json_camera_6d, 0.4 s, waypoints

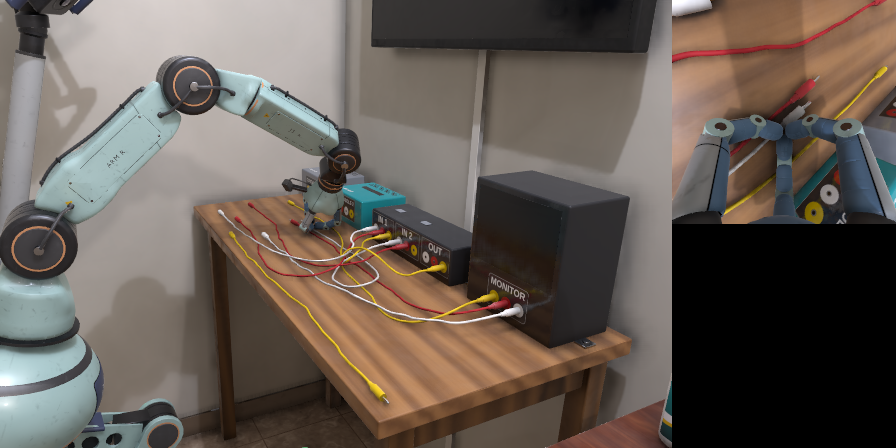R -59 7 1351, -30 65 70, 52 -51 68, 5, tips 0 -10 131, 9 5 132, -9 6 132. Base. Camera 436, 1 -95 -31
{"arm": {"position": [-0.059, 0.007, 1.351], "rotation": [-0.799, -0.571, 0.188, 0.523, -0.507, 0.685], "gripper": 0.005, "thumb": [0.000, -0.010, 0.131], "index": [0.009, 0.005, 0.132], "middle": [-0.009, 0.006, 0.132]}, "base": [0.000, 0.000, 0.000]}

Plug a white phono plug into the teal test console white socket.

{"arm": {"position": [-0.059, -0.007, 1.339], "rotation": [-0.800, -0.572, 0.182, 0.520, -0.510, 0.685], "gripper": 0.025, "thumb": [0.000, -0.022, 0.133], "index": [0.017, 0.009, 0.133], "middle": [-0.016, 0.009, 0.133]}, "base": [0.000, 0.000, 0.000]}
